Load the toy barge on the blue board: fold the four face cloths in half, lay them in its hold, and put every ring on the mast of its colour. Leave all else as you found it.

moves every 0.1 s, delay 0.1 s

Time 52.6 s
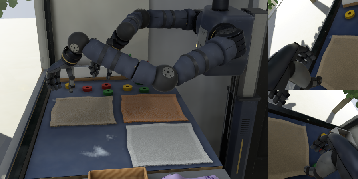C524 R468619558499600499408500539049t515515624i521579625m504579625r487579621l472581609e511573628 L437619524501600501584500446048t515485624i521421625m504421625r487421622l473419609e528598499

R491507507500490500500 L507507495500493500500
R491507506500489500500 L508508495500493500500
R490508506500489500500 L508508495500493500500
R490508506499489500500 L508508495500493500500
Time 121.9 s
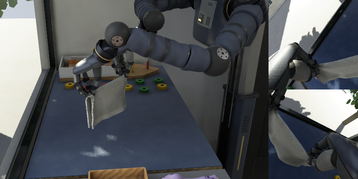C524 R490601520500600499403500523001t514536625i523551626m505553626r488547622l472549609e514552597 L464601483500600502593501464000t516463625i522451625m503449625r488453622l472451610e560575480

B500500419
L500499501 B500500417
B500500416
B500500416
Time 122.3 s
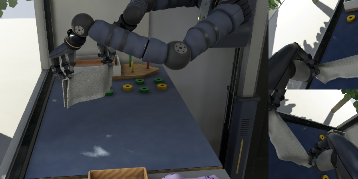C524 R474601551500600499411500545000t513537625i523551626m505554626r488547622l472549609e516552619 L440601520501600502582500443000t516463625i522451625m503449625r488453622l472451610e533575495

B500500417
L501499500499501500500 B500500419
B500500422
L501499500500500500500 B500500425
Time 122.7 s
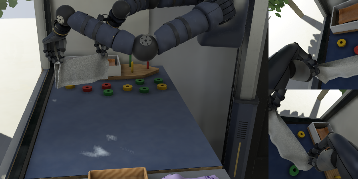C524 R467601581499600499423500563000t512537625i523551626m505554626r488547622l472549609e523552642 L426601559501600501568500427000t516463625i522450625m503449625r488453622l472451610e509575517

B500500430
Lm501508496 B500500436
L500500499 B500500443
R501500499 L500500498 B500500450
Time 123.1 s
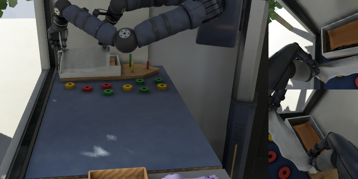C524 R466601612499600499438500578000t512537625i523550626m505554626r488547622l472549609e533552659 L422601599501600501550500414000t517463625i522450626m503449625r488453622l472451610e494575539

Lt502468485 B500500457
B500500465
R500500498 B500500474
L500499498 B500500483
